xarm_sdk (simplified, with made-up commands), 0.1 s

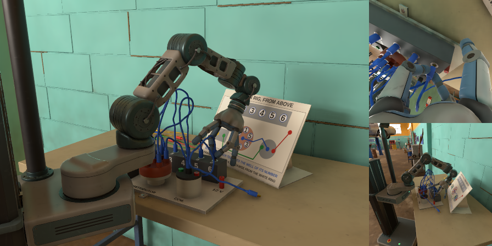R 506 105 98, -56 -13 -82, 15 -99 5, 9, tips 0 -13 155, 97 0 156, 0 14 157, -98 0 156. Base. Camera -78 -905 529, 41 87 -27, 90 -43 -2
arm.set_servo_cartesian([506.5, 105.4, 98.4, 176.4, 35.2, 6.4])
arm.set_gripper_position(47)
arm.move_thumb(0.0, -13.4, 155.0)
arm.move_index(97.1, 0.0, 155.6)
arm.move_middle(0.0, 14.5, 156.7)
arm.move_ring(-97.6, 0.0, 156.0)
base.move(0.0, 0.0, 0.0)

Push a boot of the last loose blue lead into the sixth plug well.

arm.set_servo_cartesian([507.8, 106.1, 94.3, 176.5, 34.9, 6.5])
arm.set_gripper_position(0)
arm.move_thumb(0.0, 2.7, 145.6)
arm.move_middle(0.0, -15.5, 136.7)
arm.move_ring(-98.2, 0.0, 155.5)
